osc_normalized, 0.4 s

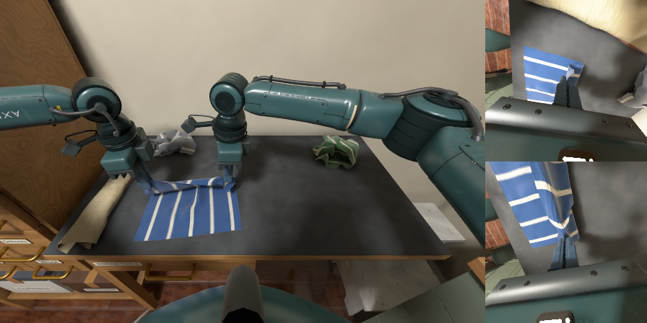R 452 37 936, -1 7 -100, 100 10 0, 2. L 427 228 938, 0 -7 -100, 100 9 0, 2. Base. Head 0 42. Camera 113 0 1290, 74 0 -67, 0 -100 0

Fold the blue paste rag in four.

[-0.124, -0.025, -0.054, -0.071, -0.003, 0.036, 0.95, -0.162, -0.017, -0.050, 0.077, -0.001, 0.033, 0.95, 0.000, 0.000, 0.000, 0.000, 0.000]
